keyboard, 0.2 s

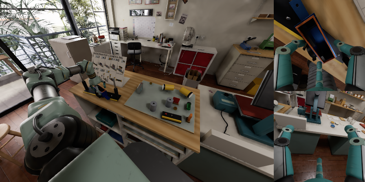R 571 392 -261, 56 29 77, 74 25 -63, 142, tips 0 -82 147, 71 41 147, -71 41 147. L -328 527 610, 8 99 9, 64 -11 76, 87, tips 0 52 147, 44 -26 147, -45 -26 147. Base. Head 42 41. Camera 596, 0 66 75, 100 0 0

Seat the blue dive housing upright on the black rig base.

L> d1 f3 w1 k2 j2
